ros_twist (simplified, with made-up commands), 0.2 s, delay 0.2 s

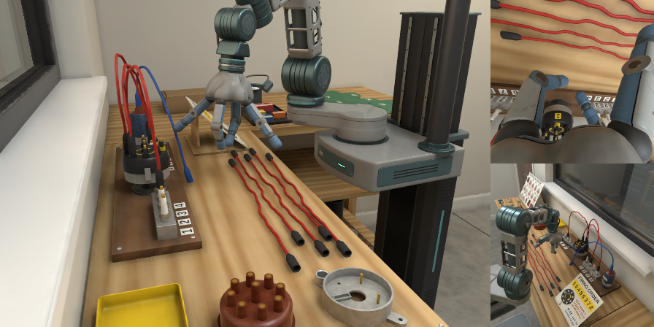R 484 72 981, 15 7 -99, 64 76 15, 26, tips 0 -23 157, 124 0 138, 0 22 157, -124 0 138. Base. Camera 755 963 1283, -32 -88 -36, -94 34 -2

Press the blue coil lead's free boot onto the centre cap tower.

twist: {linear: {x: 0.009, y: 0.050, z: -0.034}, angular: {x: -0.03, y: -0.13, z: 0.71}}
gripper: {position: 0.026}
thumb: {thumb_x: 0.000, thumb_y: 0.000, thumb_z: 0.000}
index: {index_x: 0.000, index_y: 0.000, index_z: 0.000}
middle: {middle_x: 0.000, middle_y: 0.000, middle_z: 0.000}
ring: {ring_x: 0.000, ring_y: 0.000, ring_z: 0.000}
cmd_vel: {linear: {x: 0.000, y: 0.000}, angular: {z: 0.00}}
